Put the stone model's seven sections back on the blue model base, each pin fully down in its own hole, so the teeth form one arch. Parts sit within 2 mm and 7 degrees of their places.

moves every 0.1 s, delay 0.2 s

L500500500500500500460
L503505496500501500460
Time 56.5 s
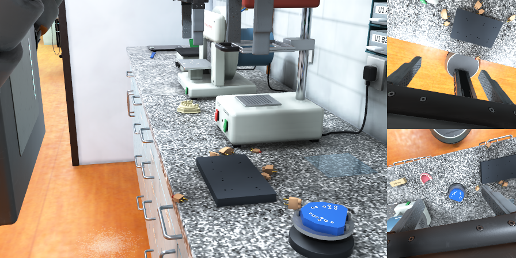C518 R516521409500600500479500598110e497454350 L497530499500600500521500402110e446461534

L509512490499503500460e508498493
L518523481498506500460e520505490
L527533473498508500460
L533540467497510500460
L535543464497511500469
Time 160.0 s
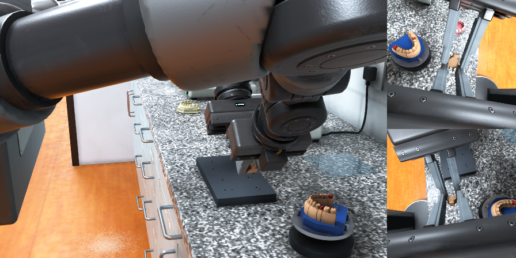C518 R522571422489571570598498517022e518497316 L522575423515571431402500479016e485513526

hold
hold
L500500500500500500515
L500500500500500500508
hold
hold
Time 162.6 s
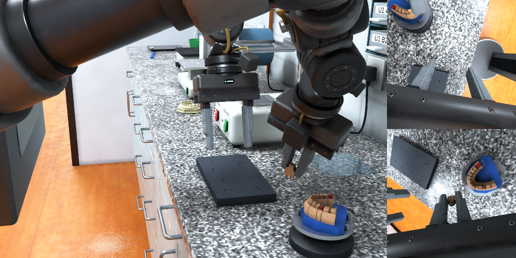C518 R540572420494591541569534436016e519487334 L513569439505597475402500479059e484487513

R530505502481546508500 L494497508512500503500
R530506502481546505500
R526507501483543503500 L500500502502500500500
R520509501487533501500 L500500501501500500500
R512510500492520499500
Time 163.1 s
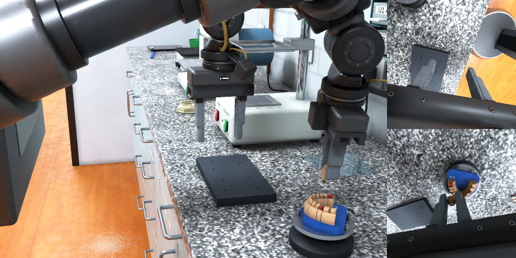C518 R556575420499599511493511401016e520488360 L510567443500600499402500479059e485477497

R506508499496509499500
R502504499
R500502499
hold
hold
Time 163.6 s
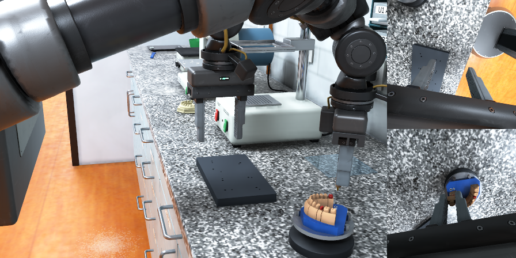C518 R560578420500600501468501405016e518493374 L510567443500600500402500479059e485477497

R500500500
hold
R500502500
R501505500
R501509499
R501512499
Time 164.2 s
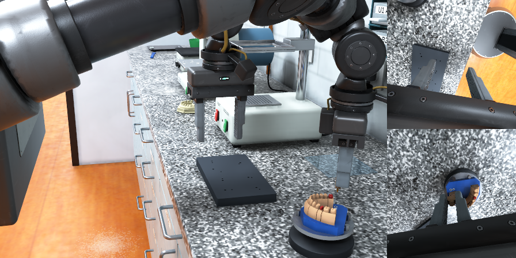C518 R560579420500600501468501405016e519494374 L510567443500600500402500479059e485477497

R500512500
R499510500
R499507500
R499505500
R499504500e500499500
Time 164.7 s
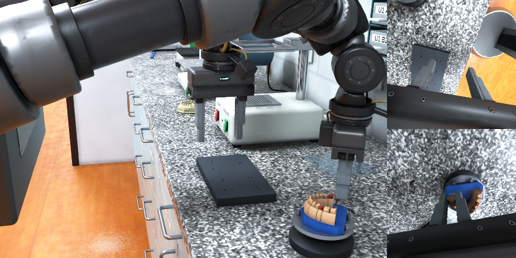C518 R560584420500600501468501405016e520497374 L510567443500600500402500479059e485477497

R500504500
R500503500
hold
R500501500
hold
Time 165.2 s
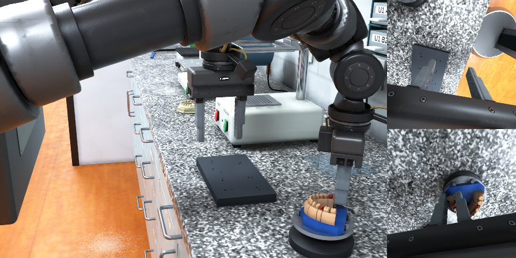C518 R560586420500600501468501405016e520498374 L510567443500600500402500479059e485477497

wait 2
R500501500
R500502500
R500504500
R500505500
R500505500
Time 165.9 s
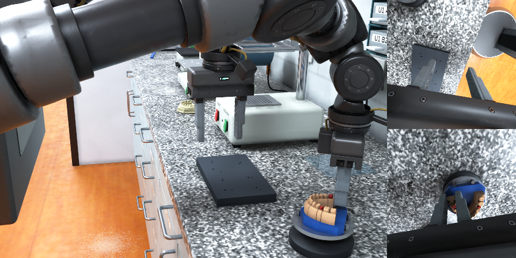C518 R560587420500600501468501405016e520498374 L510567443500600500402500479059e485477497

R500504500
hold
R500502500500500500515
R500502500500500500507
hold
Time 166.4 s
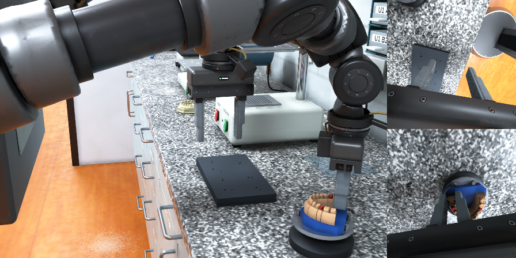C518 R560589420501600501468501405016e520499374 L510567443500600500402500479059e485477497

hold
hold
hold
hold
hold
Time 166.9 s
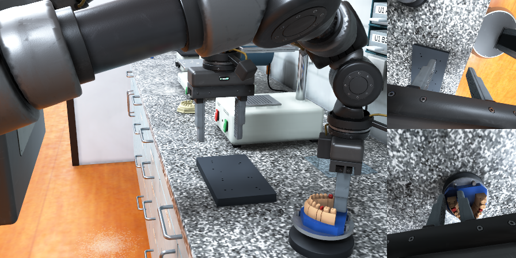C518 R560589420501600501468501405023e520500374 L510567443500600500402500479059e485477497

R500499500
R500494500
R499488500
R498478499
R496469499500500500540
R491461498500500500540
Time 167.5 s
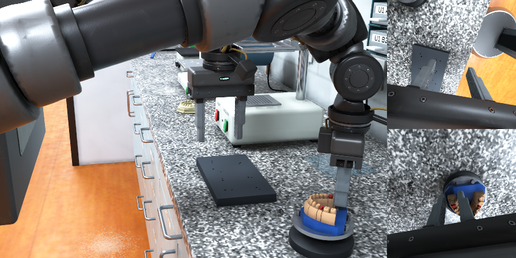C518 R560586420501600501468501405023e520498374 L510567443500600500402500479059e485477497

R487460498500500500540
R486465497500500500540
R488474498500500501530
R493486499
R498495500
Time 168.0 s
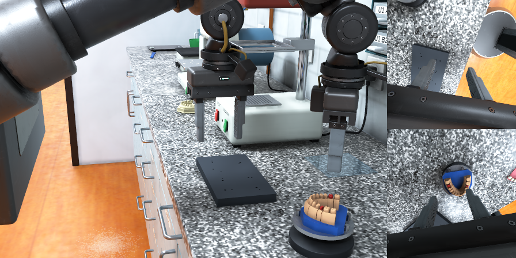C518 R555568419501600501468502405061e517486370 L510567443500600500402500479059e485477497

hold
hold
hold
hold
hold
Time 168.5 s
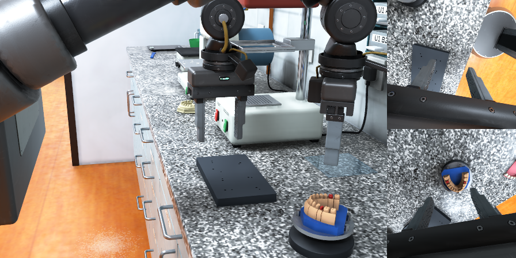C518 R554565419500600501468501405070e516483369 L510567443500600500402500479059e485477497

hold
hold
hold
hold
hold
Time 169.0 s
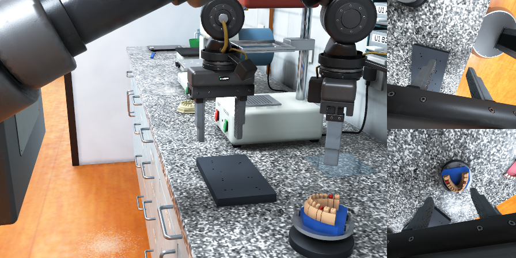C518 R554565419500600501468501405070e516483369 L510567443500600500402500479059e485477497

done
